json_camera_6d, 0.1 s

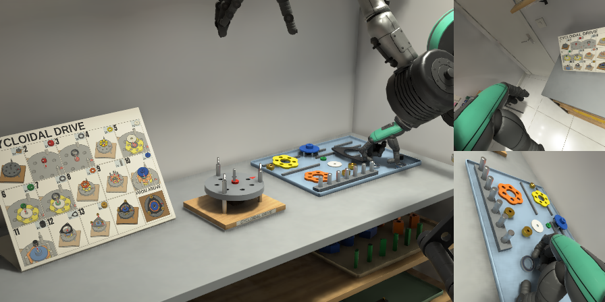R 461 40 2143, -1 94 35, -97 -9 20, 26, tips 16 18 106, 16 75 107, 6 43 74, -10 40 66, -22 39 59. L 52 -208 1198, 0 94 33, 100 -1 2, 96, tips 15 12 123, 21 -106 124, 4 -106 125, -13 -107 122, -28 -104 102. Base. Camera 1572, 0 -94 -34
{"right": {"position": [0.461, 0.040, 2.143], "rotation": [-0.224, 0.340, -0.913, -0.975, -0.090, 0.205], "gripper": 0.026, "thumb": [0.016, 0.018, 0.106], "index": [0.016, 0.075, 0.107], "middle": [0.006, 0.043, 0.074], "ring": [-0.010, 0.040, 0.066], "little": [-0.022, 0.039, 0.059]}, "left": {"position": [0.052, -0.208, 1.198], "rotation": [-0.027, -0.331, 0.943, 1.000, -0.010, 0.025], "gripper": 0.096, "thumb": [0.015, 0.012, 0.123], "index": [0.021, -0.106, 0.124], "middle": [0.004, -0.106, 0.125], "ring": [-0.013, -0.107, 0.122], "little": [-0.028, -0.104, 0.102]}, "base": [0.000, 0.000, 0.000]}

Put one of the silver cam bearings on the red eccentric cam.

{"right": {"position": [0.460, 0.039, 2.143], "rotation": [-0.211, 0.341, -0.916, -0.977, -0.086, 0.194], "gripper": 0.026, "thumb": [0.016, 0.019, 0.107], "index": [0.016, 0.075, 0.108], "middle": [0.006, 0.043, 0.073], "ring": [-0.010, 0.040, 0.066], "little": [-0.021, 0.039, 0.059]}, "left": {"position": [0.052, -0.208, 1.198], "rotation": [-0.027, -0.331, 0.943, 1.000, -0.010, 0.025], "gripper": 0.096, "thumb": [0.015, 0.012, 0.123], "index": [0.021, -0.106, 0.124], "middle": [0.004, -0.106, 0.125], "ring": [-0.013, -0.107, 0.122], "little": [-0.028, -0.104, 0.102]}, "base": [0.000, 0.000, 0.000]}
